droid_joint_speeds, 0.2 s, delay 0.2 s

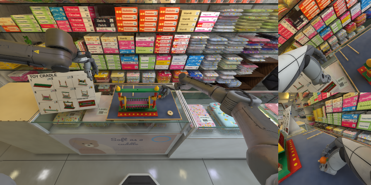R joints 59 46 -63 61 129 -53 -19, 714 -184 900, -39 54 -75, 81 58 -1, 23, tips 15 31 134, 25 69 136, 7 71 135, -11 44 66. L joints 119 81 -119 129 67 -53 81, 616 274 1179, -1 0 -100, -100 -1 1, 47, tips 13 -19 134, 25 -82 136, 6 -82 135, -11 -43 71. Torso joints 781. Base. Head 0 43. Camera 139 1 1485, 73 0 -68, 0 -100 0

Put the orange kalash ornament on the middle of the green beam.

[0.13, 0.21, -0.03, 0.36, -0.06, 0.05, 0.32, 0.93, -0.006, -0.012, 0.006, 0.004, 0.008, 0.001, 0.000, 0.005, 0.000, 0.000, 0.003, -0.005, 0.00, 0.01, 0.00, 0.01, -0.01, 0.00, 0.00, 0.54, 0.000, 0.000, 0.000, 0.000, 0.000, 0.000, 0.000, 0.000, 0.000, 0.000, 0.000, 0.000, 0.001, 0.000, 0.000, 0.00, 0.00, 0.00]
